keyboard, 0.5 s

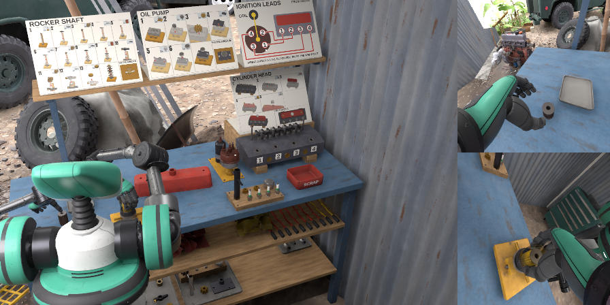R -412 1080 1423, 0 100 -1, 91 -1 -42, 47, tips 15 17 124, 21 78 126, 4 79 126, -13 71 122, -28 73 109. L -705 1078 1393, 21 89 41, 89 0 -46, 63, tips 15 -8 125, 21 -86 126, 4 -85 125, -13 -86 122, -27 -87 110. Base. Camera 1186, 0 51 86, 100 0 0

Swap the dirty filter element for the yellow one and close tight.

R> a1 r1 w1 q15 z5 thumb -2 -39 11 index 1 24 5 middle -1 18 4 ring 0 5 0 little 0 4 0
